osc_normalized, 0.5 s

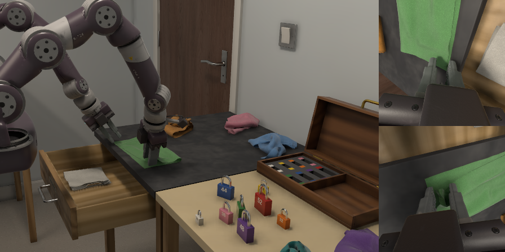R 474 -121 847, 4 34 -94, -4 94 34, 26. L 434 109 848, 55 0 -84, -84 1 -55, 20. Base. Camera -10 -1277 1363, 45 84 -31, 88 -47 2

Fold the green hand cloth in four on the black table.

[-0.016, -0.141, 0.129, -0.087, -0.054, 0.197, 0.41, -0.107, 0.029, 0.133, -0.004, 0.129, 0.000, 0.48, 0.000, 0.000, 0.000]
